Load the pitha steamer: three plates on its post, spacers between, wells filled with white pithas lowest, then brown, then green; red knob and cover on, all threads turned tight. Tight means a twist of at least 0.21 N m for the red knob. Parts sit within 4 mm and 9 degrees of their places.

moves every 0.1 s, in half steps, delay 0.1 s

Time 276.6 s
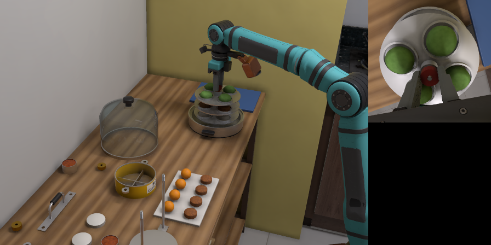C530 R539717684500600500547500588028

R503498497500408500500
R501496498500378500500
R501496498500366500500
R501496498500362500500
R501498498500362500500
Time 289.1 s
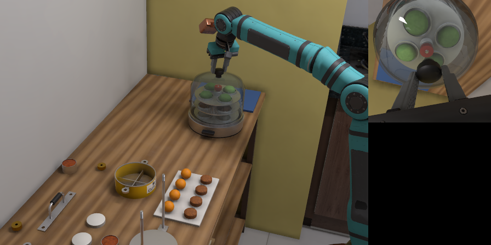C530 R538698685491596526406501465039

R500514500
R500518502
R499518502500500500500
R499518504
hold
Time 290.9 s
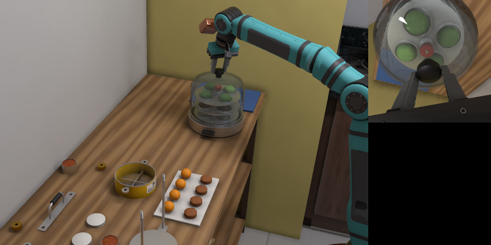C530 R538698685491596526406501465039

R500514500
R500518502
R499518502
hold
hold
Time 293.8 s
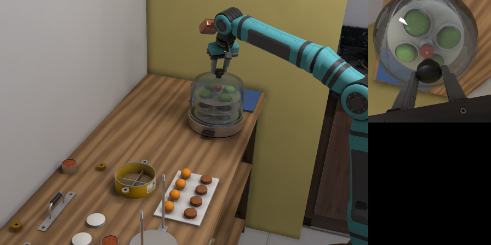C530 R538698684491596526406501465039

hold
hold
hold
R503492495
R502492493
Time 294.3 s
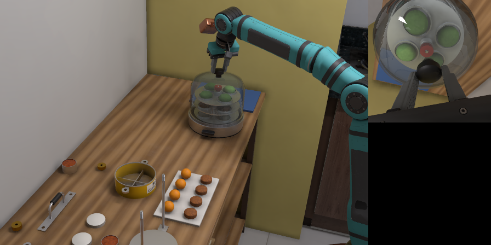C530 R538698685491596526406501465039

hold
R503494497498500500500
R506496499
R505500503496500501500
R504500501
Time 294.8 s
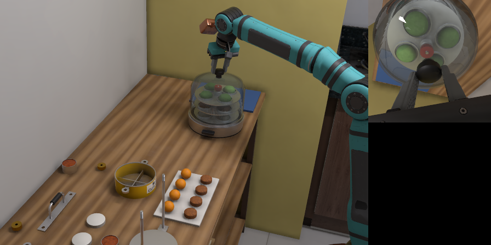C530 R538698685491596525406500465039

R504500499
R503498497
hold
hold
hold
R501498498500500500540
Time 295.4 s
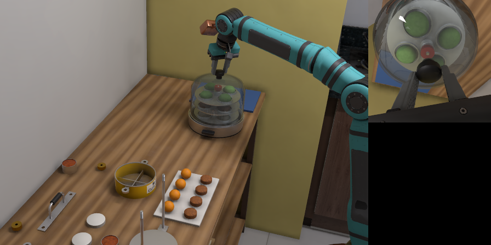C530 R539699685490596525406500465039

R501498498500500500540
R501498498500500500535
hold
hold
hold
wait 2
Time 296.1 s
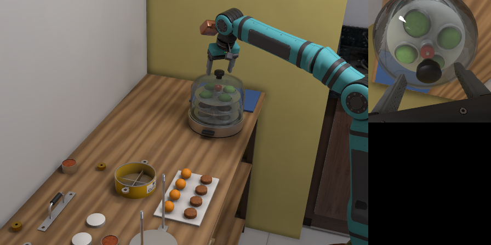C530 R539699685490596524406500465080

R501488498
R501472498
R503450495
R506428492
R513416486
R521412478
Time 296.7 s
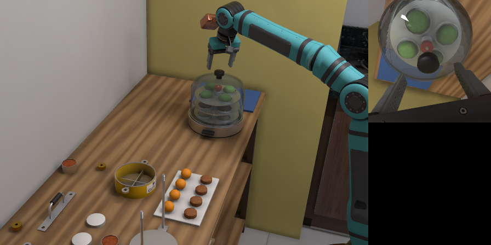C530 R539690684490596524406500465080

R528430473
R530456470
R523480476
hold
hold
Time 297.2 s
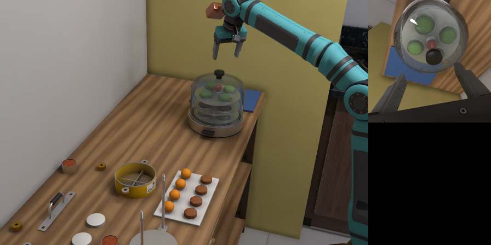C530 R544681680490596525406500465080

R503498497
hold
hold
hold
hold
hold
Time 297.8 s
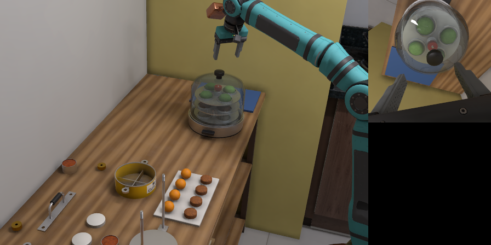C530 R544681679490596524406500465080

hold
hold
hold
hold
hold
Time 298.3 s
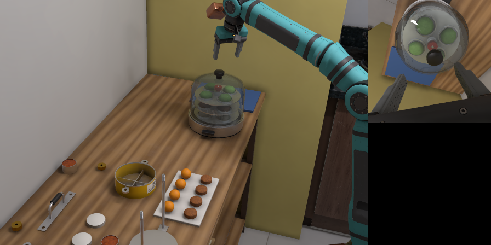C530 R544681679490596524406500465080

done
